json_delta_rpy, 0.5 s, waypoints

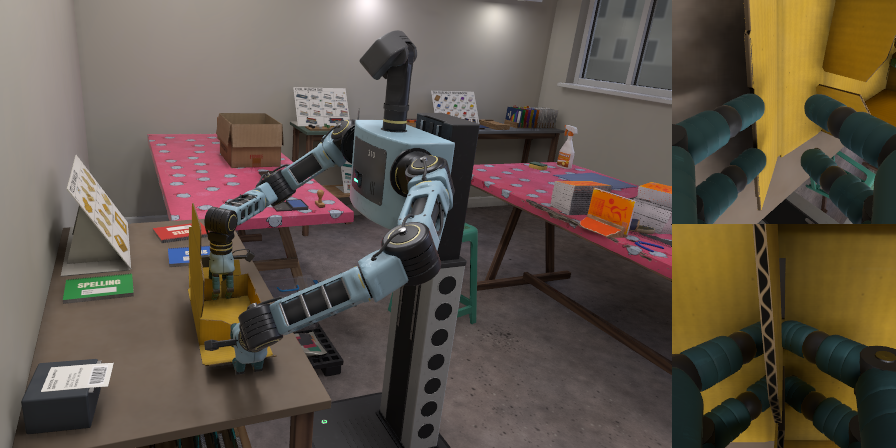R 481 -102 15, 1 0 -100, 1 100 0, 0, tips 19 -9 128, 19 4 127, -19 4 127, -19 -8 128. L 492 256 64, -1 -73 -69, -2 -69 73, 21, tips 19 19 131, 19 -19 131, -19 -19 131, -19 19 131. Base. Camera 703 1252 729, -36 -87 -34, -93 36 6

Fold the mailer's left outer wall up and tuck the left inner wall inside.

{"right": {"position": {"x": 0.0, "y": 0.0, "z": -9.8}, "rotation": {"roll": 0.1, "pitch": 0.8, "yaw": 0.1}, "thumb": {"thumb_x": 0.2, "thumb_y": 20.0, "thumb_z": -11.1}, "index": {"index_x": 0.0, "index_y": -28.0, "index_z": -21.0}, "middle": {"middle_x": 0.0, "middle_y": -27.9, "middle_z": -20.8}, "ring": {"ring_x": 0.0, "ring_y": 32.1, "ring_z": -22.7}}, "left": {"position": {"x": 0.5, "y": -33.9, "z": 21.6}, "rotation": {"roll": -8.3, "pitch": 0.1, "yaw": 0.0}, "thumb": {"thumb_x": 0.0, "thumb_y": 0.1, "thumb_z": 0.0}, "index": {"index_x": 0.0, "index_y": -0.9, "index_z": 0.2}, "middle": {"middle_x": 0.0, "middle_y": -0.4, "middle_z": 0.2}, "ring": {"ring_x": 0.0, "ring_y": 0.9, "ring_z": 0.2}}}
